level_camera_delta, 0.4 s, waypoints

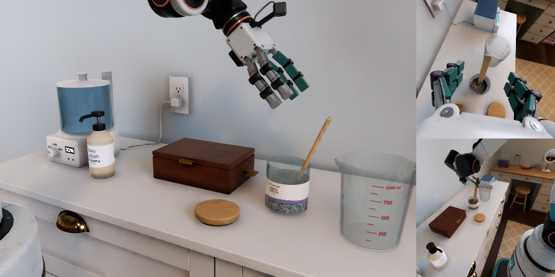R 159 108 717, 58 75 -33, -49 0 -87, 100. Camera 353, 0 27 96, 100 0 0

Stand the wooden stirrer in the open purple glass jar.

done
